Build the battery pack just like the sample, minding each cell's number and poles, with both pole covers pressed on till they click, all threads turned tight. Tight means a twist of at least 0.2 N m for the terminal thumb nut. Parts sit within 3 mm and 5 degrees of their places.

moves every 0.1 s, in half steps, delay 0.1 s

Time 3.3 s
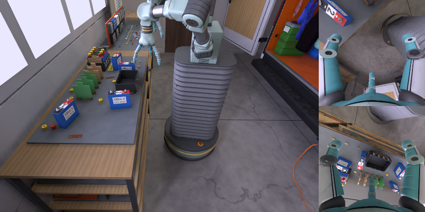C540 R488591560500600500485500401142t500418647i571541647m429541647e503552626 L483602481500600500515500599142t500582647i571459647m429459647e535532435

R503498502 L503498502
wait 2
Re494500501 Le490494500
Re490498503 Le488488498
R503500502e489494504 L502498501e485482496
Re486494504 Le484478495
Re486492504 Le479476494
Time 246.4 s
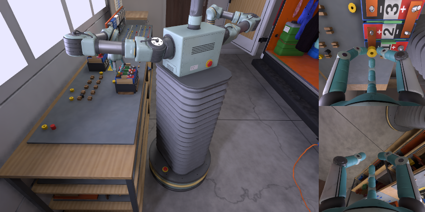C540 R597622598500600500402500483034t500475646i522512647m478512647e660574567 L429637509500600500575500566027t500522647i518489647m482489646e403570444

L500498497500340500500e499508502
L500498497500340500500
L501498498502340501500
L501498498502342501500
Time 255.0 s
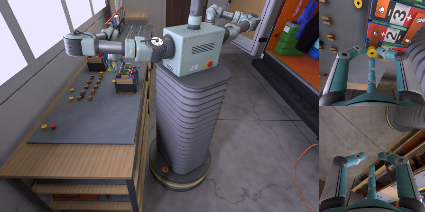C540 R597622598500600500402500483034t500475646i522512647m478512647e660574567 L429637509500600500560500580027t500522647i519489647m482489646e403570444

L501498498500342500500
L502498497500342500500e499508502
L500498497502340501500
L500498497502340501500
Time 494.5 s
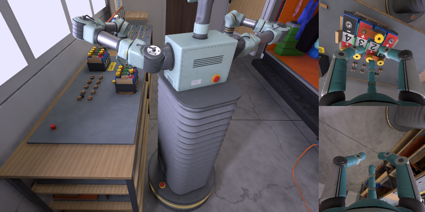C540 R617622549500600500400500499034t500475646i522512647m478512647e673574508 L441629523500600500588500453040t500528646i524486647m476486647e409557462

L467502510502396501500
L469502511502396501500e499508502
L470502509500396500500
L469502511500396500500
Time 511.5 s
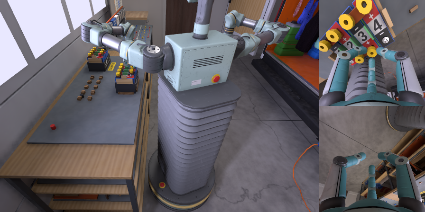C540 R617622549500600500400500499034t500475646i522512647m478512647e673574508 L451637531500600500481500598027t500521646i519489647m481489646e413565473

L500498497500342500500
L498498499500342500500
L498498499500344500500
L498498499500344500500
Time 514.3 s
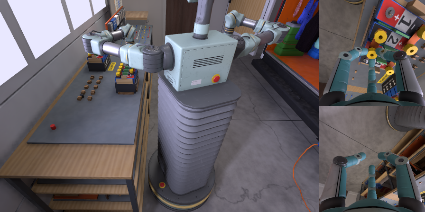C540 R617622549500600500400500499034t500475646i522512647m478512647e673574508 L451639531500600500426500432021t500518646i515490646m484491646e411576473

L497498498500656500500
L497496498500658500500t500495498i493506496
L497496498500658500500t500494498i492507496m509504496
L498498499500658500500t500493497i491508495m510505495
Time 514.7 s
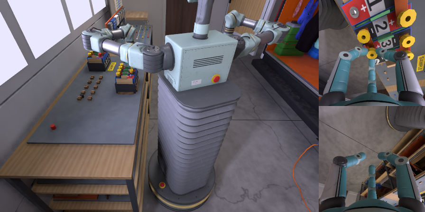C540 R617622549500600500400500499034t500475646i522512647m478512647e673574508 L451639531500600500400500509021t500519646i516490646m484491646e412572473

L498498499500658500500
L498498499500658500500t500493497
L497496498500658500500
L498496499500658500500e508470506
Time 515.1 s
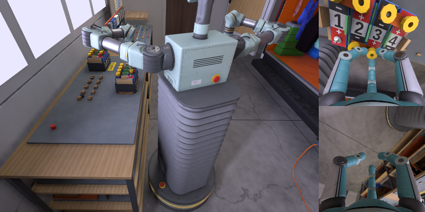C540 R617622549500600500400500499034t500475646i522512647m478512647e673574508 L451639531500600500442500581021t500518646i516490646m484491646e412568473

L498496499500660500500
L498498499500660500500
L498498499500660500500
L500498497500658500500
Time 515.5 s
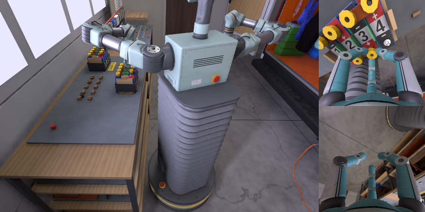C540 R617622549500600500400500499034t500475646i522512647m478512647e673574508 L451639531500600500534500594021t500518646i516490646m484491646e413564474

L500496497500658500500
L500496497500658500500
L500496497500658500500
L500498497500658500500i491509495
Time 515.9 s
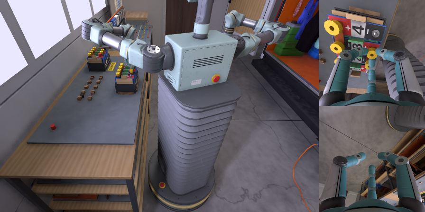C540 R617622549500600500400500499034t500475646i522512647m478512647e673574508 L451639531500600500589500546021t500518646i516490646m484491646e414561474

L500498497500658500500
L500498497500658500500
L500496497500660500500
L500498497500660500500
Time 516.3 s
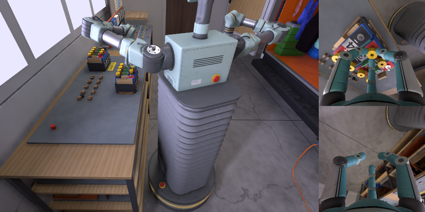C540 R617622549500600500400500499034t500475646i522512647m478512647e673574508 L451639531500600500593500463021t500519646i516491646m484491646e415559474

L500496497500656500500
L500498497500644500500
L500496497500624500500
L500496497500586500500
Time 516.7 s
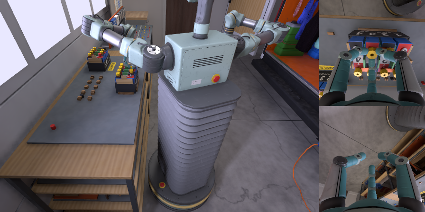C540 R617622549500600500400500499034t500475646i522512647m478512647e673574508 L451639531500600500535500406021t500519646i516491646m484491646e415557474

hold
hold
L500496497500506500500
hold
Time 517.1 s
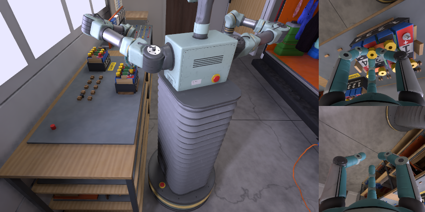C540 R617622549500600500400500499034t500475646i522512647m478512647e673574508 L451639531500600500507500400021t500519646i516491646m484491646e416556475

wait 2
Lt500496498i495504497m505503498
Lt500499500i499500500m501500500
Lt500501500i501499500m499499500
Lt500501500
L498494496500498500500
L498486496500492500500
L500484497500474500500
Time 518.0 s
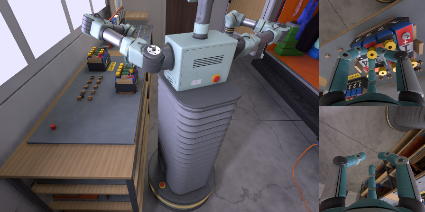C540 R617622549500600500400500499034t500475646i522512647m478512647e673574508 L451639531500600500507500400025t500520646i518489647m483489646e416556474

L500486497500444500500e503494502
L500492497500408500500i501500500e502498501
L500496497500378500500m499500500
L500498497500358500500t500501500
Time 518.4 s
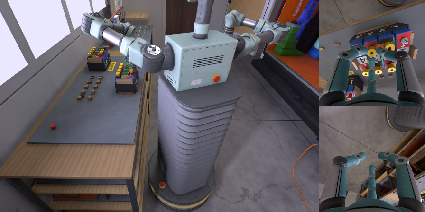C540 R617622549500600500400500499034t500475646i522512647m478512647e673574508 L451637531500600500538500408025t500520646i518490647m483490646e416555474

L500498497500348500500
L498498496500344500500m499500501
L497498498502344501500
L497498498502342501500
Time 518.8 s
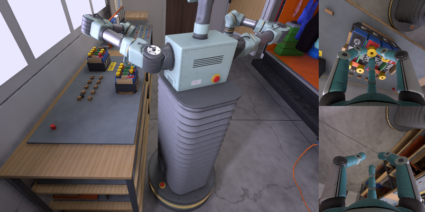C540 R617622549500600500400500499034t500475646i522512647m478512647e673574508 L451637531500600500593500464026t500521646i518489647m482490646e415557474

L500498497501342498500
L500498497501342498500
L500498497501342498500
L500500497500342500500
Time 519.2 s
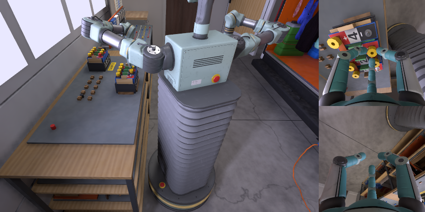C540 R617622549500600500400500499034t500475646i522512647m478512647e673574508 L451637531500600500588500547027t500521646i518489647m481489647e414561473

L500498497500344500500
L500498497500344500500
L500498497500344500500e497514500
L500498497500342500500
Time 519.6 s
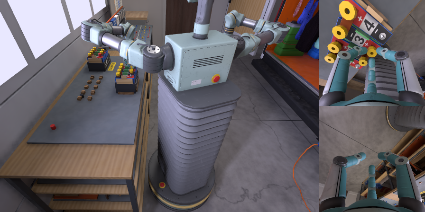C540 R617622549500600500400500499034t500475646i522512647m478512647e673574508 L451637531500600500523500597027t500521646i518489647m481490647e413564473

L500498497500342500500
L500498497500342500500
L500498497500342500500
L500498497500342500500
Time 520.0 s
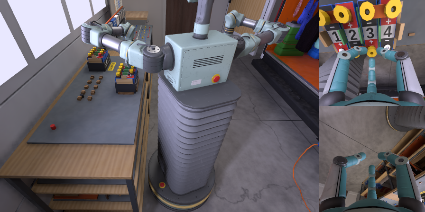C540 R617622549500600500400500499034t500475646i522512647m478512647e673574508 L451637531500600500442500581027t500521646i518489647m481490647e412567473

L500498497500342500500
L500498497500342500500
L500498497500342500500
L498498499500342500500
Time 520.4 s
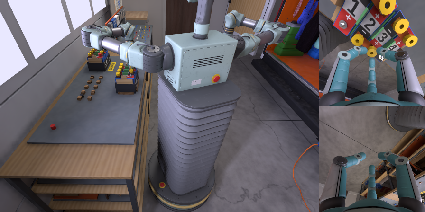C540 R617622549500600500400500499034t500475646i522512647m478512647e673574508 L451637531500600500400500498027t500521646i518489647m481490647e412571473

L498498499500344500500
L498502499500350500500
L500510497500364500500
L500512497502394501500e502522504
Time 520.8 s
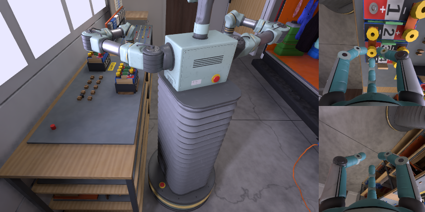C540 R617622549500600500400500499034t500475646i522512647m478512647e673574508 L451637531500600500433500426027t500521646i518489647m481490647e411576473

L500510497502436501500
hold
L500500497500490500500
hold
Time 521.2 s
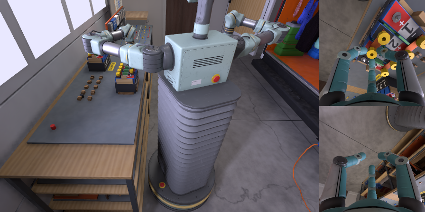C540 R617622549500600500400500499034t500475646i522512647m478512647e673574508 L451639531499600500456500410027t500521646i518489647m481490647e411577473

hold
Lt500497501i496502500m504502500
Lt500496501i495503500m505503500
Lm505503500
